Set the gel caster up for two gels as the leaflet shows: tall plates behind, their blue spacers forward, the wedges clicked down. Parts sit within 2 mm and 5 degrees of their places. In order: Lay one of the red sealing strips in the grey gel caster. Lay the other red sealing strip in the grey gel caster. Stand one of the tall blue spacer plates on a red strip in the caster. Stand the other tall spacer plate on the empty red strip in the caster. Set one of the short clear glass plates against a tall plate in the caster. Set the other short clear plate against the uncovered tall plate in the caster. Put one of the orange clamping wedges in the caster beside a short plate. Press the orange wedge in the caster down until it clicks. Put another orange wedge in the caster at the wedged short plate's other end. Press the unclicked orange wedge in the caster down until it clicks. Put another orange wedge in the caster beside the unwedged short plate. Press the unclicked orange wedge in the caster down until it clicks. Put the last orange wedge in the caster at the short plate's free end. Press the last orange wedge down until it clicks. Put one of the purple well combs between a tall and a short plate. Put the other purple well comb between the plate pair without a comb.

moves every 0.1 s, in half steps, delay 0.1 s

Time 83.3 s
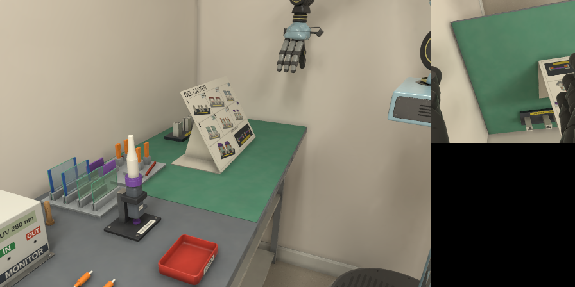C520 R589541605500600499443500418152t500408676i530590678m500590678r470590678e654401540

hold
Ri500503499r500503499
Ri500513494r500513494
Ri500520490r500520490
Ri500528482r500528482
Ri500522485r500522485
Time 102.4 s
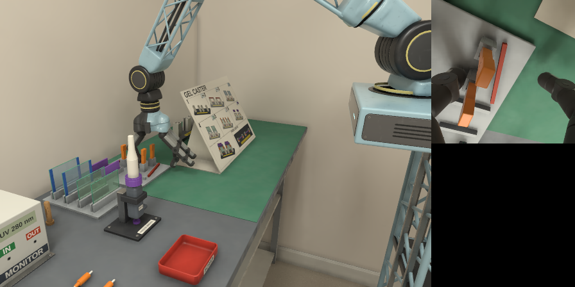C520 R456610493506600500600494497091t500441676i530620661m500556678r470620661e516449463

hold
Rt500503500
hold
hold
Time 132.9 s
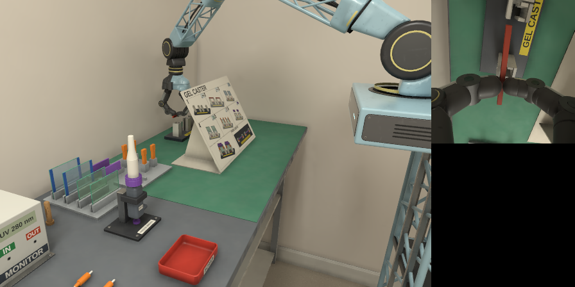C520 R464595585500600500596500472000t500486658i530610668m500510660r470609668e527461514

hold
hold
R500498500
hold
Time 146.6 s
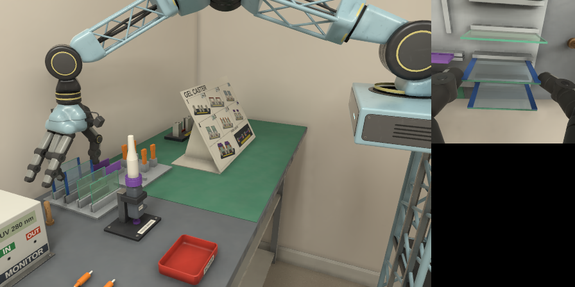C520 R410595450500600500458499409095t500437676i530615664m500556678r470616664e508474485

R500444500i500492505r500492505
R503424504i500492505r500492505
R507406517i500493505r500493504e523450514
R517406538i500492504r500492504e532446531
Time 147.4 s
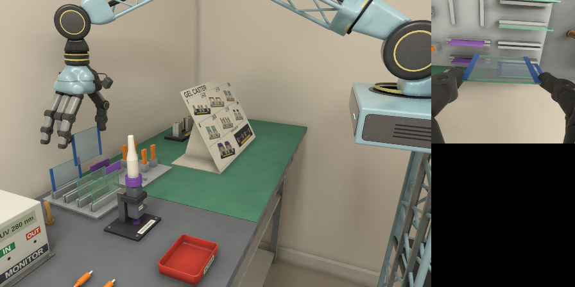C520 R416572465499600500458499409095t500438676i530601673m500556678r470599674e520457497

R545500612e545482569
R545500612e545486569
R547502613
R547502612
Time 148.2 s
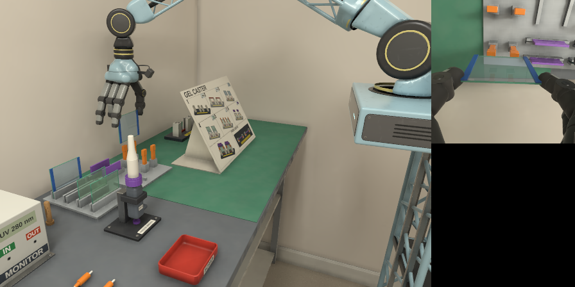C520 R433572507500600499459499409095t500438676i530595676m500556678r470595676e536451519

R545500612
R546500610
R546500610
R547500611
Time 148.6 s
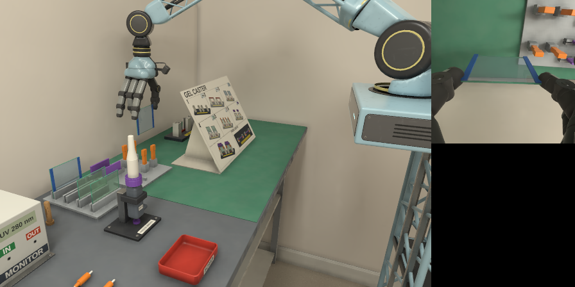C520 R442572529499600499460499408095t500438676i530595676m500556678r470595676e546451530

R547500613500500500500e546512551
R545500612
R547502611
R544500610500498500500
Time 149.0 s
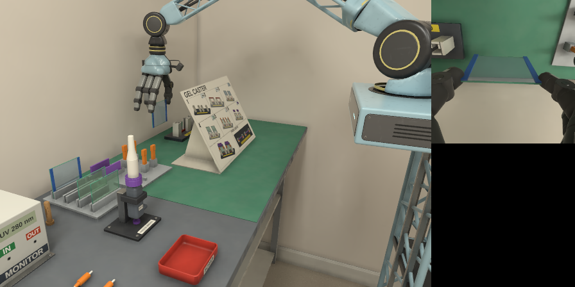C520 R451572552499600499460499408095t500438676i530595676m500556678r470595676e555452539

R544500610
R547500611
R549502611e538526540
R547500611
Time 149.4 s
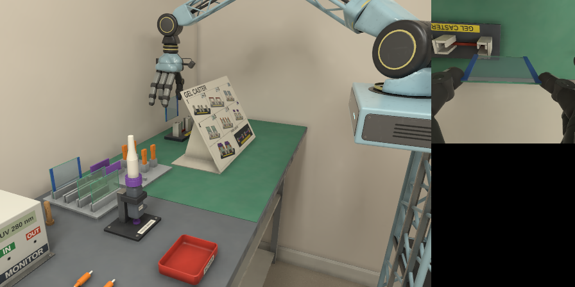C520 R461573577499600498461498408095t500438676i530595676m500556678r470595676e564457549

R546500610
R544500610
R546500610500498500500
R546500610
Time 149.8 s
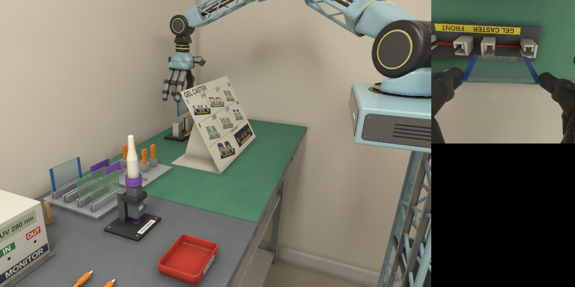C520 R470573599499600498461498408095t500438676i530595676m500556678r470595676e570464555

R546500610e523544528
R540502598
R529512572
R515520540
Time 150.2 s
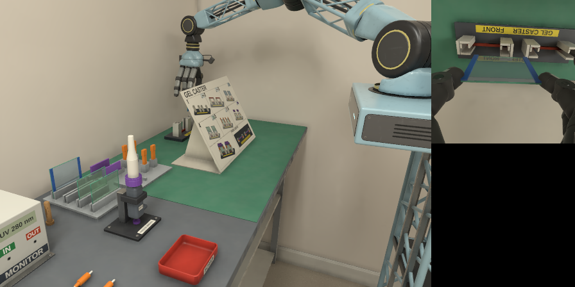C520 R479573620499600497462497408095t500438676i530595676m500556678r470595676e572473560

R504518513
hold
hold
hold
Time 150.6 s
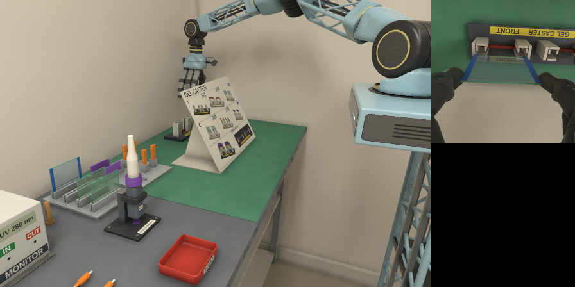C520 R480576624499600498462498408095t500438676i530595676m500556678r470595676e572475561

hold
hold
hold
hold
R500506498498500502500
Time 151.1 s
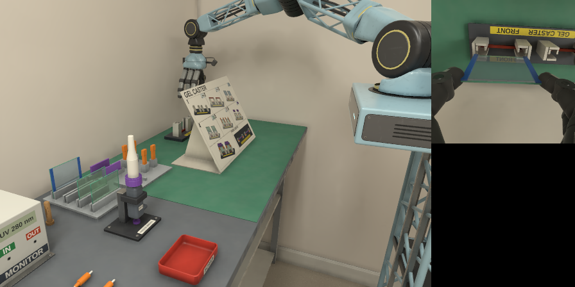C520 R480576624499600498462498408095t500438676i530595676m500556678r470595676e572475561

R500514498
R500520498
R498522498
R498528498
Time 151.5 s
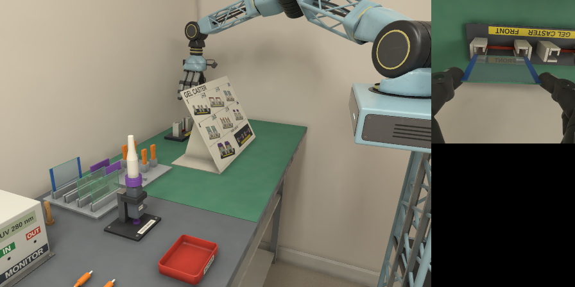C520 R480579623498600497462497408095t500438676i530595676m500556678r470595676e572476562

R500536500
R500544500
R500548500
R500540500
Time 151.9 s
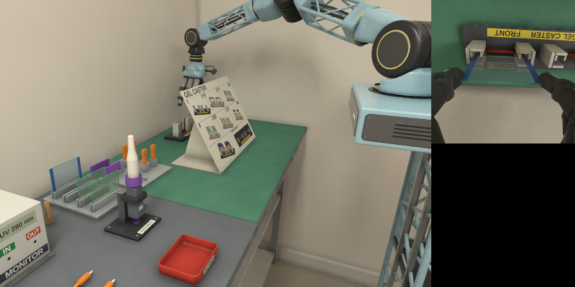C520 R480588623498600497462497408095t500438676i530595676m500556678r470595676e571481562

R500530500
R500514500
hold
hold
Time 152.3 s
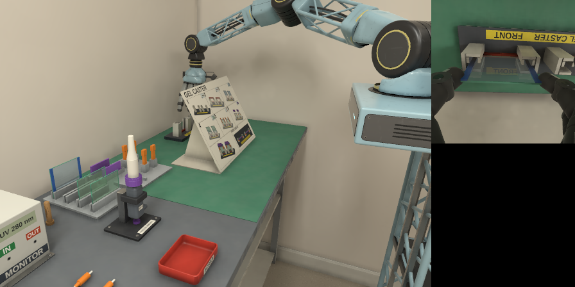C520 R480592624498600497462497408095t500438676i530595676m500556678r470595676e570483563

Rt500507500m500489500
Rt500502500m500496500
Rt500499500m500501500
hold
Rt500499500m500501500
Rm500501500
Rt500497501m500503500
Rt500496501
Ri500502499r500502499
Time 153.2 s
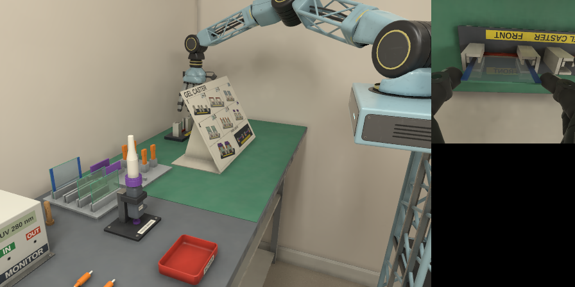C520 R480592624498600497462497408103t500434676i530595676m500560678r470595676e570483563

Rt500495500i500515492m500504500r500515492
R500496500t500494499i500522487m500507500r500520488
R500480500i500522485m500507500r500520487
R499458496i500514489r500516489
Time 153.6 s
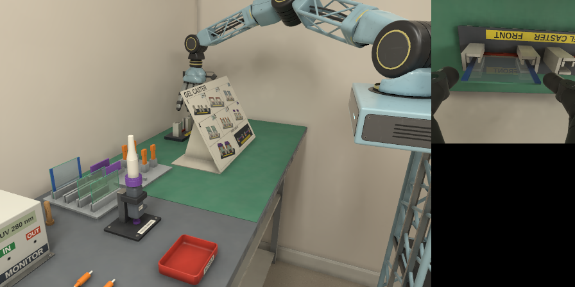C520 R480591624498600497462497408114t500429676i530614666m500566678r470612666e571482563

R490434479t500498500i500510492r500511491
R480424457t500500501r500507494e507446484
R464444427t500502500i500504497
R457476406t500503500
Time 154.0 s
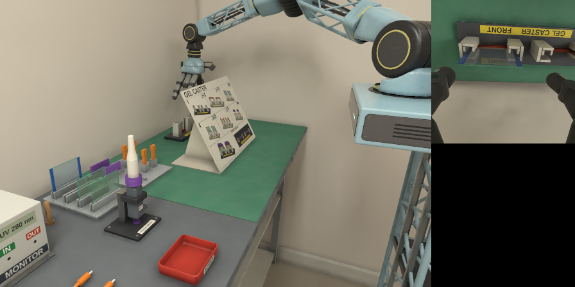C520 R477579618498600498462497408118t500426676i530624658m500568678r470623658e571475561

R448498392t500503499r500501499
R448502392
R450502391t500501500e471474473
R450502393500502500500e471478473
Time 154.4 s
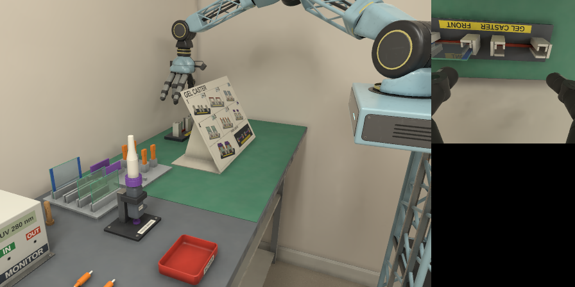C520 R466578594498600498462498408115t500430676i530624657m500568678r470624657e566464554

R448504392
R448504392
R450504391
R450504391
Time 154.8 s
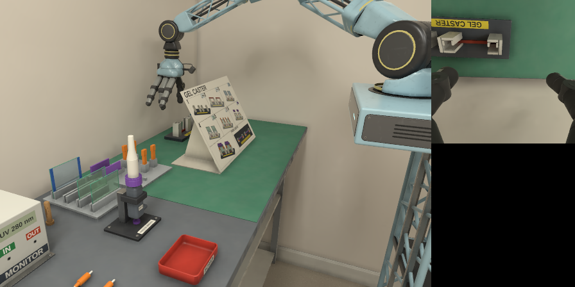C520 R456579573498600498461498408115t500430676i530624657m500568678r470624657e559460547

R448502392500500498500e457492463
R448502392
R448504392
R450502393500502500500
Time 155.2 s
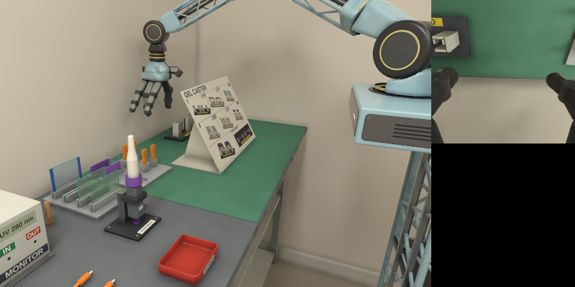C520 R446579551499600498461498408115t500430676i530624657m500568678r470624657e549459539

R450502391
R450502391e456502457
R448504392
R448504392
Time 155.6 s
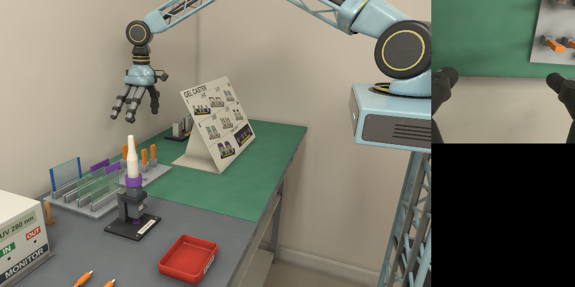C520 R436580529500600499460499408115t500430676i530624657m500568678r470624657e540459529

R448504392
R448502392
R448502394e452514446
R448502393500502500500e451518444
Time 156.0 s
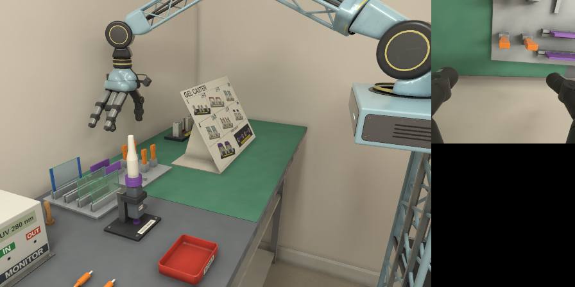C520 R425580507500600499460499408115t500430676i530624657m500568678r470624657e529461518

R448504392e455520441
R448504392e452524438
R448504392e454526435
R448502394502500502500e453528431
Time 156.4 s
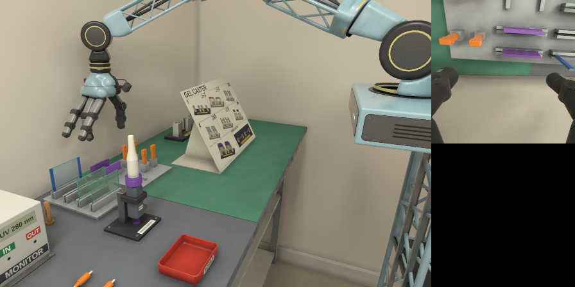C520 R415581486500600499459499409115t500430676i530624657m500568678r470624657e520466505

R448502392
R448504392
R449502395
R452506403
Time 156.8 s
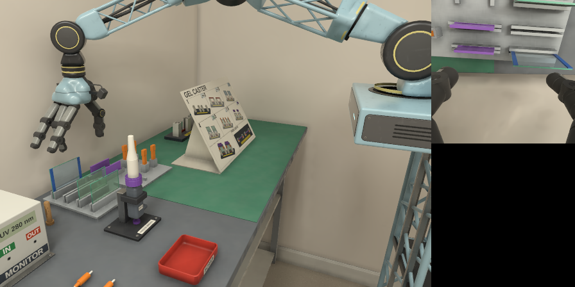C520 R405582464500600500459500409115t500430676i530624657m500568678r470624657e510473490

R465512429
R480522459
R492518487
hold
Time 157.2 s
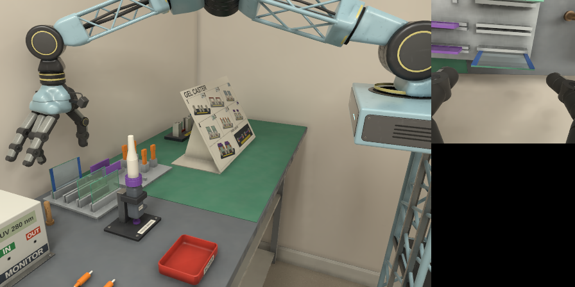C520 R400585454500600500459500409115t500430676i530624657m500568678r470624657e506478482

R500500500500502500500
R502498500
R500498500500500500500
R500504500m500499500
R500514502t500503501i500499501m500494501r500499502
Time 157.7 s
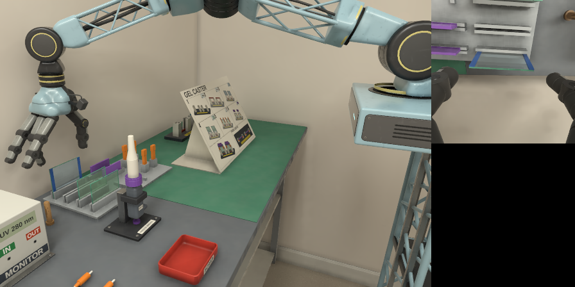C520 R399585454500600500458500409115t500430676i530624657m500568678r470624657e506479481

R500530502498502500500t500501500i500501500m500498500r500501500
R500538502t500501500m500497500
R502540502t500504500i500498502m500494500r500497503
R502532500t500501500i500499500m500501500r500499500
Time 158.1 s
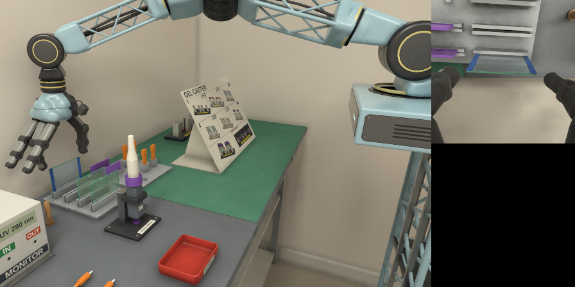C520 R399591454500600499457499410110t500431676i530625657m500564678r470625657e505483481

R500522500i500501499
Rr500503497
Ri500505496r500503497
Ri500503497r500503497
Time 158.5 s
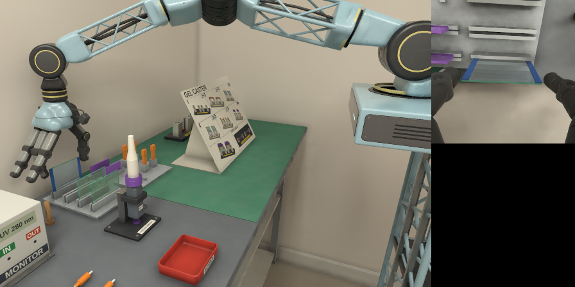C520 R399595454500600499457499409110t500432676i530623659m500565678r470621661e505484481

Rr500503497
Rt500502500m500498500r500505496
Rt500505500m500495500
hold
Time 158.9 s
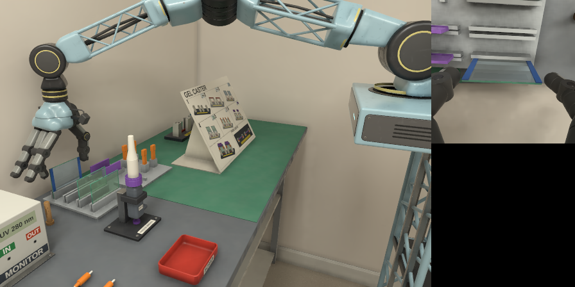C520 R399595454500600499457499409108t500433676i530625657m500564678r470620661e505484481

Rm500495500
Rm500495500
Rt500502500m500495500
Rt500503500m500495500
Rt500501500m500501500
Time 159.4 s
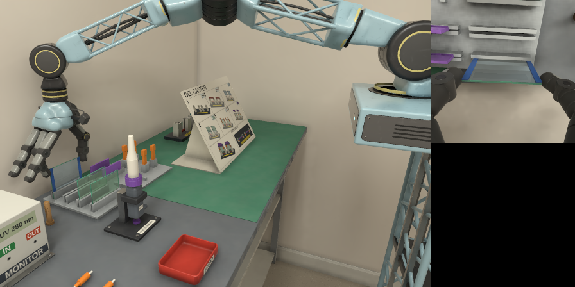C520 R399595454500600499457499409098t500437676i530625657m500558678r470623659e505484481

Rt500502500i500499501m500495500r500501499
Rt500505500i500493506m500490500r500498502
R500498500t500508500m500486500r500493505
R500488500i500493506r500491507e503496506
R500474502t500510500i500492506m500487499r500491507e506488509
R503452508i500492506r500495503e510474512
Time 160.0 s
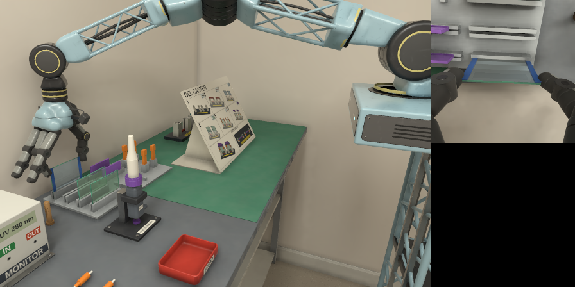C520 R399594454500600499457499409095t500437676i530618663m500556678r470612667e505483482

R510436521i500492506r500498501
R525438548i500492505
R539454578i500492505m500486499
R548474597i500493504r500504498
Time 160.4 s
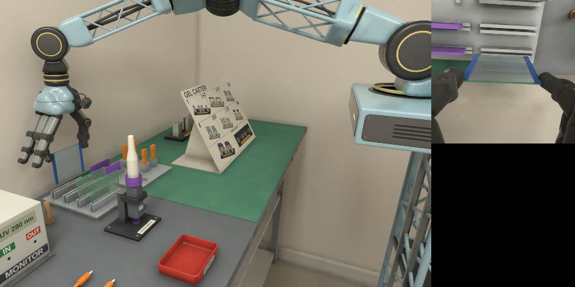C520 R403583460499600499458499409095t500438676i530608670m500556678r470604673e510473489

R549486603i500493504
R551492603500498498500e546466575
R551494604i500495502e546472573
R551492605r500499500e547474569
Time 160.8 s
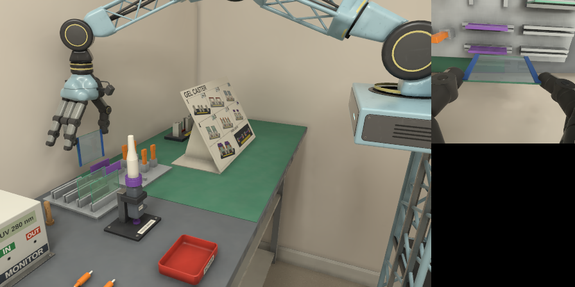C520 R411580478499600499458499409095t500438676i530601674m500556678r470607671e517467500

R551492603i500497501
R549492601500498500500i500496502r500497501
R549492603r500495503
R551494603r500494503
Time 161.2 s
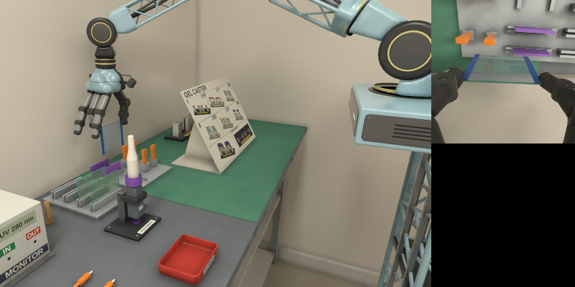C520 R422578501499600499459499409095t500438676i530596676m500556678r470605672e529460516

R551492603i500499500r500494503
R551494601500500498500e549492556
R551494603r500496502
R551494605
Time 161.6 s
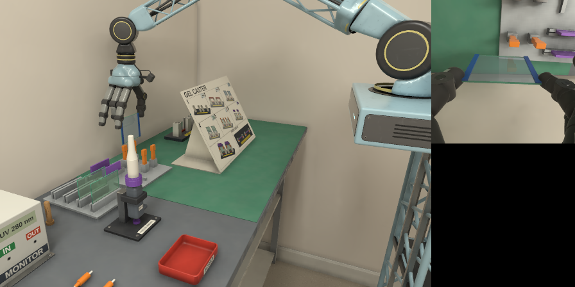C520 R432577522500600499459499409095t500438676i530594676m500556678r470599675e538457527

R551492603
R551492601500498500500
R551492603
R551494605e551502546
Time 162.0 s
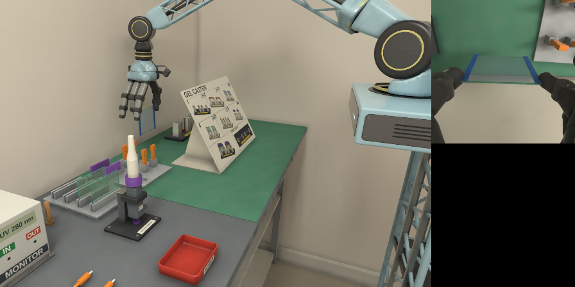C520 R442576542500600499460499408095t500438676i530594676m500556678r470596676e548456535

R551492603e549506544
R551494603
R551492603
R551492601
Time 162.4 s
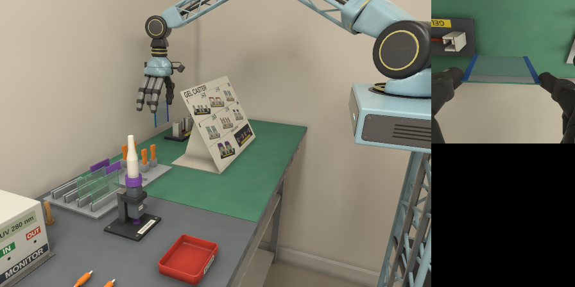C520 R453575563500600498460498408095t500438676i530594676m500556678r470596676e557457544

R551492601502498500500
R550494599
R545498591e535520534
R532508565e523524528
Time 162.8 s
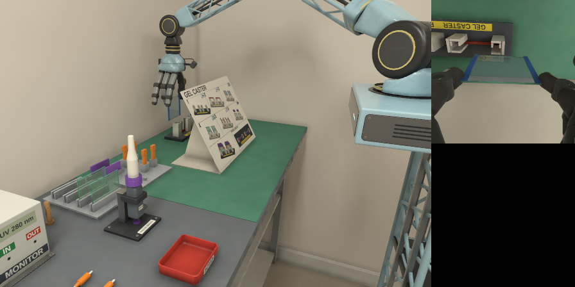C520 R463573584500600499461499408095t500438676i530594676m500556678r470596676e565459550

R519520537e511520518
R506516511e501510506
Re498502500
R500500500500500500500
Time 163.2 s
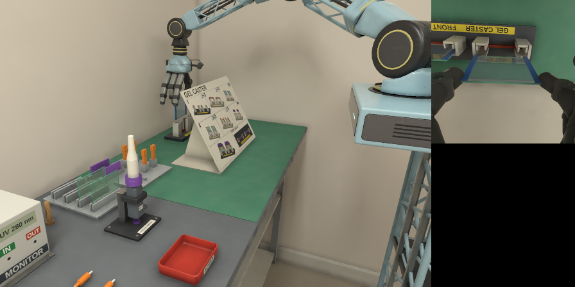C520 R466576590500600499461499408095t500438676i530594676m500556678r470596676e566462552

R500498500
hold
R500502500
R500510498498500500500
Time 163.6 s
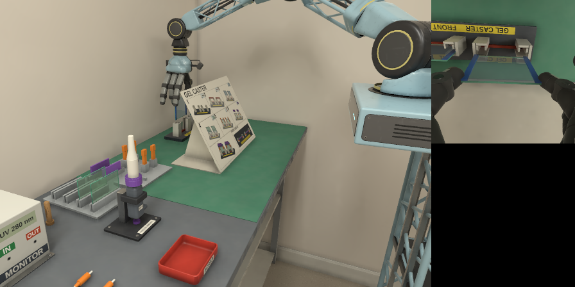C520 R466576591500600499461499408095t500438676i530594676m500556678r470596676e566462552

R500518498496500501500
R500522500
R500524502
R500530500
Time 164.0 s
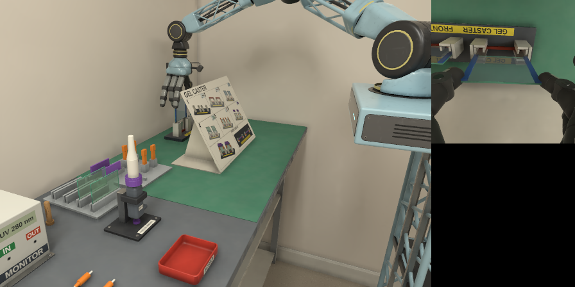C520 R466579591499600497461497408095t500438676i530594676m500556678r470596676e566465554

R500540498
R500548500
R500544500500500502500
R500534500
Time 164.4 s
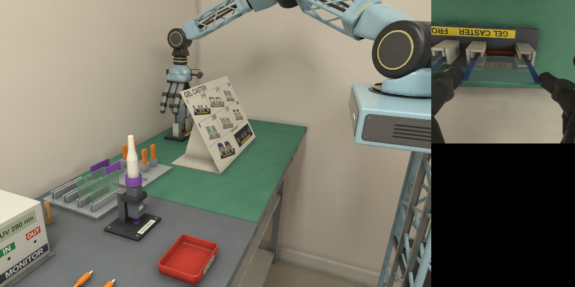C520 R466588591500600497461497408095t500438676i530594676m500556678r470596676e564470555

R500522498
hold
hold
hold
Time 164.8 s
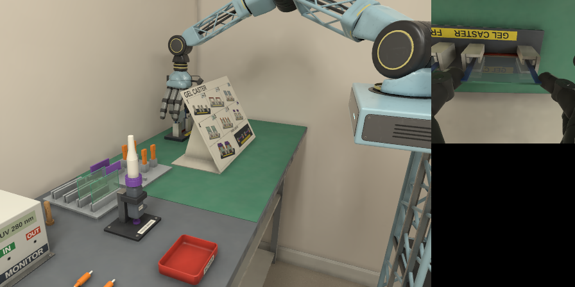C520 R466592590499600497461497408095t500438676i530594676m500556678r470596676e564471555

hold
Rt500507501m500490500r500499500
Rt500502500m500497500
Rt500499500m500501500r500501500
Rr500501500
Rt500499500m500501500
Rt500499500
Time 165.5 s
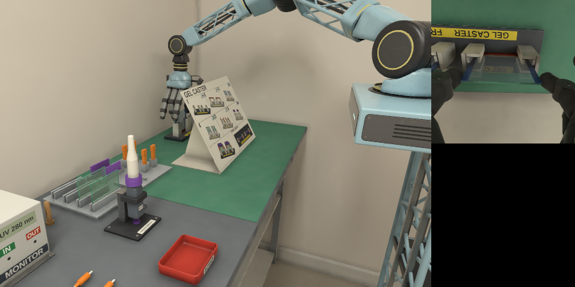C520 R466592590499600497461497408099t500436676i530594676m500558678r470596676e564471555

Rt500497501m500503500
Rt500497501
Rt500497500i500504498r500503498
Rt500494500i500515492m500505500r500515491
R500496500t500493499i500517491m500508500r500521487
R500482500i500521487r500519488
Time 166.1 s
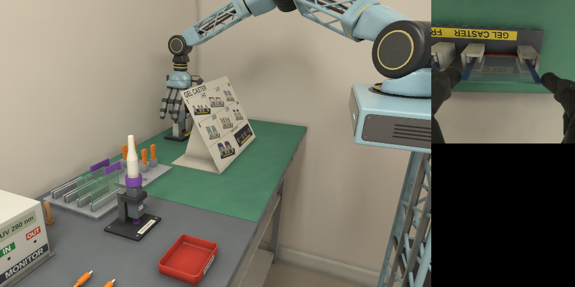C520 R466592590499600497461497408108t500431676i530602672m500562678r470604672e564471555

R500462498i500517488r500514489
R495436483i500512491r500509493
R487426462t500501500i500507494r500506495
R475444431e493456475
